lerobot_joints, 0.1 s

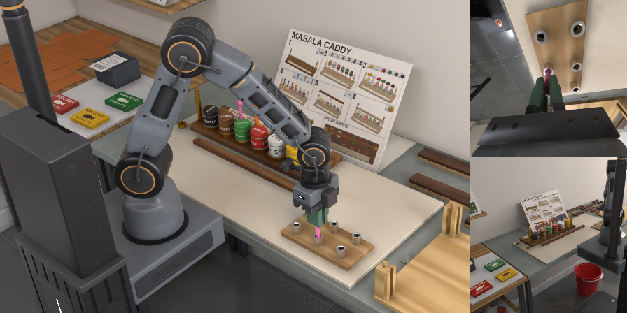R joints 53 19 122 0 38 -142, 290 -301 103, 1 0 -100, 100 -1 1, 9. Torso joints 504. Base. Camera -656 -1101 1096, 56 62 -55, 70 -71 -9
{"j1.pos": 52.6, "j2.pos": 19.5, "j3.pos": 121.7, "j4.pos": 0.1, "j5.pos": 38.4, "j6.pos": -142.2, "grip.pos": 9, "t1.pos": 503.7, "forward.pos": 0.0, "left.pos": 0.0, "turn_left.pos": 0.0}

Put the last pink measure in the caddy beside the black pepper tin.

{"j1.pos": 52.6, "j2.pos": 17.3, "j3.pos": 121.4, "j4.pos": 0.3, "j5.pos": 40.8, "j6.pos": -142.3, "grip.pos": 0, "t1.pos": 503.7, "forward.pos": 0.0, "left.pos": 0.0, "turn_left.pos": 0.0}
